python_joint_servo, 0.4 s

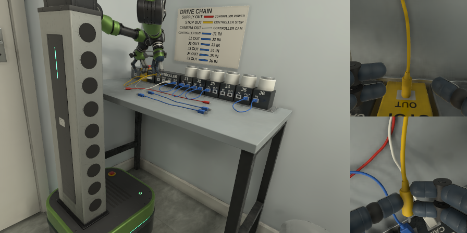R joints -40 -2 88 -17 -114 -27, 353 -27 901, 10 10 -99, 42 90 13, 6, tips 0 -14 127, 12 10 130, -12 10 130. L joints -15 -3 85 -39 -92 -74, 420 200 882, 0 0 -100, 3 100 0, 45, tips 0 32 130, 12 -30 130, -12 -30 131. Torso joints 828. Base. Camera -529 -840 1062, 76 57 -32, 62 -78 8
right.servo_j([-0.702, -0.033, 1.533, -0.290, -1.990, -0.463])
right.gripper.move(0.006)
right.move_thumb(0.000, -0.014, 0.127)
right.move_index(0.012, 0.010, 0.130)
right.move_middle(-0.012, 0.010, 0.130)
left.servo_j([-0.266, -0.060, 1.483, -0.676, -1.608, -1.291])
left.gripper.move(0.045)
left.move_thumb(0.000, 0.032, 0.130)
left.move_index(0.012, -0.030, 0.130)
left.move_middle(-0.012, -0.030, 0.131)
torso.move(0.828)
base.move(0.000, 0.000, 0.000)

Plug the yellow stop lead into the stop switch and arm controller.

right.servo_j([-0.734, 0.103, 1.326, -0.414, -1.921, -0.696])
right.gripper.move(0.000)
right.move_thumb(0.000, -0.003, 0.122)
right.move_index(0.012, 0.000, 0.125)
right.move_middle(-0.012, 0.000, 0.125)
left.servo_j([-0.216, -0.217, 1.650, -0.593, -1.813, -1.032])
left.gripper.move(0.047)
left.move_thumb(0.000, 0.033, 0.130)
left.move_index(0.012, -0.031, 0.130)
left.move_middle(-0.012, -0.032, 0.130)
